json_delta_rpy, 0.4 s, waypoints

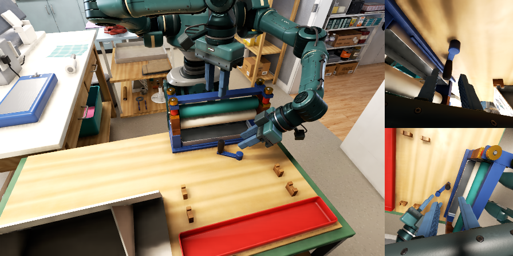R 495 -93 275, 0 0 -100, -89 -45 0, 34. L 528 0 96, -36 -53 -77, 84 -55 -1, 36. Base. Camera 934 -265 548, -73 18 -66, 25 97 -1

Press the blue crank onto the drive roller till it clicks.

{"right": {"position": {"x": -0.1, "y": 0.0, "z": 0.2}}, "left": {"position": {"x": 0.2, "y": 0.1, "z": -4.1}, "rotation": {"roll": -0.1, "pitch": -0.3, "yaw": 0.1}}}
